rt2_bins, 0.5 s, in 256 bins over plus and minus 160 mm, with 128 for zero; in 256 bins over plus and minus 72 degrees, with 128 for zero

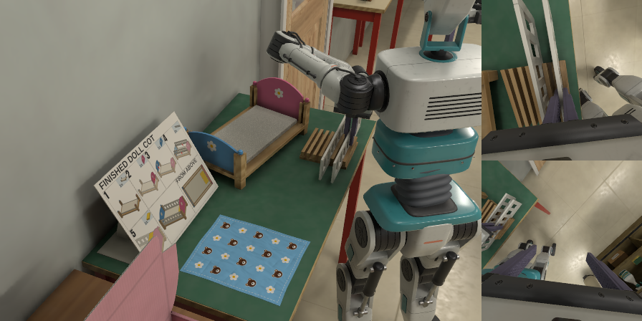R 344 -275 366, 0 0 -100, 0 -100 0, 128. L 339 105 58, 0 0 -100, -57 -82 0, 8. Base. Camera -1154 786 1103, 80 -15 -58, -18 -98 0

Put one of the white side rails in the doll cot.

0 128 128 128 128 128 128 0 128 128 163 128 128 128 254 128 128 128
